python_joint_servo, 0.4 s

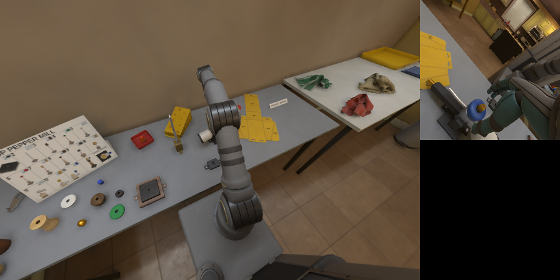R joints 10 42 -7 60 -8 113 158, 452 -140 150, 0 0 -100, -100 -7 0, 62, tips 11 2 105, 20 76 105, 6 76 105. Torso joints 354. Base. Head -26 52. Camera 8 125 639, 56 -27 -79, -44 -90 0
arm.servo_j([0.166, 0.731, -0.128, 1.042, -0.139, 1.976, 2.763])
arm.gripper.move(0.062)
arm.move_thumb(0.011, 0.002, 0.105)
arm.move_index(0.020, 0.076, 0.105)
arm.move_middle(0.006, 0.076, 0.105)
torso.move(0.354)
base.move(0.000, 0.000, 0.000)
head.move(-0.455, 0.904)

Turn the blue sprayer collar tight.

arm.servo_j([0.109, 0.603, -0.105, 1.108, -0.332, 1.955, 2.470])
arm.move_thumb(0.012, 0.002, 0.104)
arm.move_index(0.021, 0.077, 0.105)
head.move(-0.452, 0.904)
